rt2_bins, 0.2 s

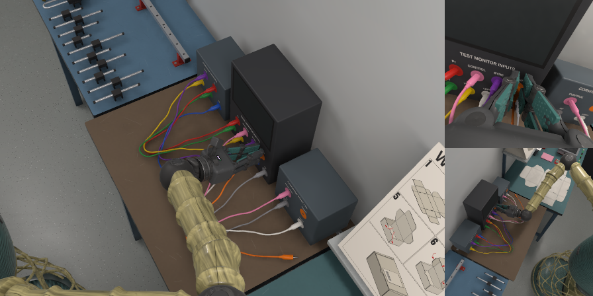R 824 -97 120, 95 0 -30, 0 -100 0, 11. Camera 367 -743 1333, 27 48 -83, 87 -49 0

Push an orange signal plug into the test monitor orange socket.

0 132 127 129 128 128 128 255
